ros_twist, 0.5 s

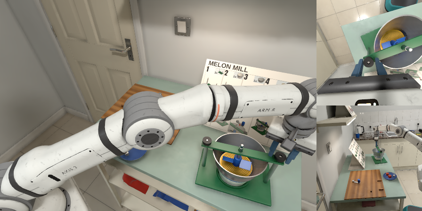R 681 -399 172, 0 0 -100, -19 98 0, 35. Base. Camera 224 -432 693, 45 60 -66, 75 -66 -8

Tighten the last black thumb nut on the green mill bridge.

twist: {linear: {x: 0.001, y: 0.000, z: 0.001}, angular: {x: -0.01, y: 0.02, z: 2.08}}
gripper: {position: 0.038}
cmd_vel: {linear: {x: 0.000, y: 0.000}, angular: {z: 0.000}}
